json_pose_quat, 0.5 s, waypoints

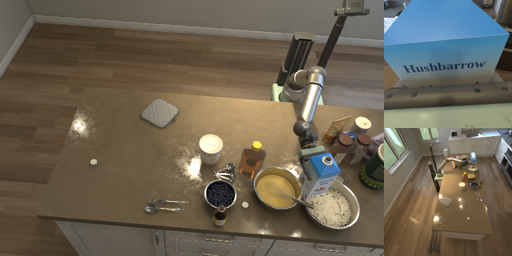R 844 -58 1210, 92 31 -26, 32 -95 0, 92. Base. Camera 1624 -593 2459, -62 -2 -79, -7 100 3
{"arm": {"position": [0.844, -0.058, 1.210], "rotation": [0.097, -0.782, -0.128, -0.602], "gripper": 0.092}, "base": [0.000, 0.000, 0.000]}

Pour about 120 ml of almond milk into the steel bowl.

{"arm": {"position": [0.844, -0.064, 1.224], "rotation": [0.113, -0.788, -0.059, -0.603], "gripper": 0.087}}
